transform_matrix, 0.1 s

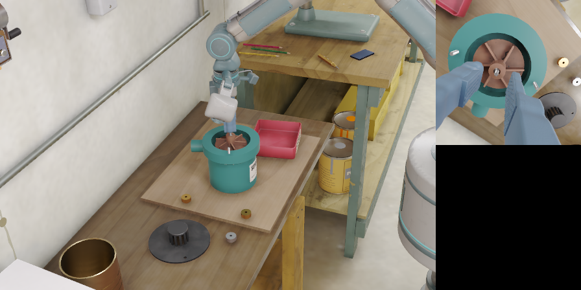R 614 166 205, -1 0 -100, -53 85 0, 33. Base. Camera -58 1294 1017, 45 -70 -55, -86 -50 -6
matrix: -0.851 -0.526 -0.009 0.614 -0.526 0.851 -0.004 0.166 0.010 0.001 -1.000 0.205; gripper: 0.033
base: 0.000 0.000 0.000

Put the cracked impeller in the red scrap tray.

matrix: -0.851 -0.526 -0.009 0.614 -0.526 0.851 -0.004 0.165 0.010 0.001 -1.000 0.196
